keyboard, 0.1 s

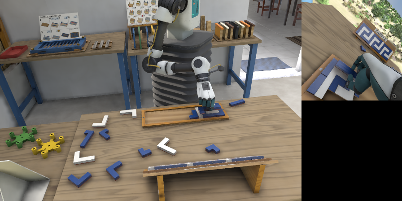R 234 664 976, 0 100 -1, 11 -1 -99, 9, tips 18 30 107, 18 62 108, 6 45 63, -10 42 56, -22 41 51. Base. Camera 1536, -4 52 85, 100 8 0

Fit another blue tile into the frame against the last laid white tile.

> a8 f3 w19 e1 x9
